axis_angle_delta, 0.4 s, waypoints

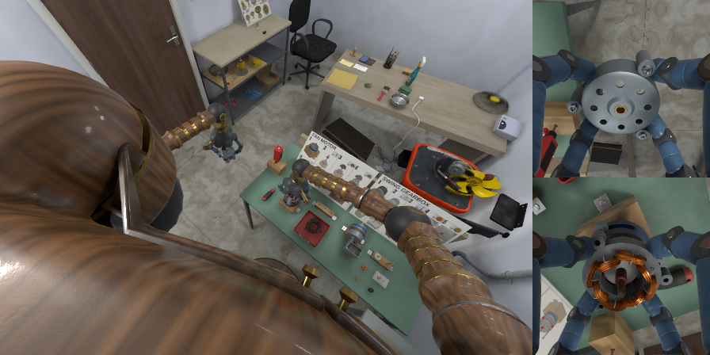R 546 139 141, 0 1 -100, -12 99 1, 75, tips 0 -48 177, 48 0 178, 0 47 178, -46 -3 177. L 544 555 247, 0 0 -100, -57 82 0, 75, tips 0 48 177, 48 -2 178, 0 -46 178, -46 4 176. Base. Camera 95 39 1138, 41 25 -88, 51 -86 0

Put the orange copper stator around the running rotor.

right position: 0.1 0.0 -0.9; rotation: 0.25 -0.95 -0.19 0.1; gripper: 6.0; thumb: 0.0 1.6 -0.6; index: -3.1 0.1 -1.3; middle: 0.0 -2.9 -1.2; ring: 2.3 0.5 -0.8
left position: 0.0 0.0 0.1; gripper: 6.0; thumb: 0.1 -1.0 -0.3; index: -3.2 0.0 -1.3; middle: -0.1 3.0 -1.3; ring: 1.7 -1.1 -0.6
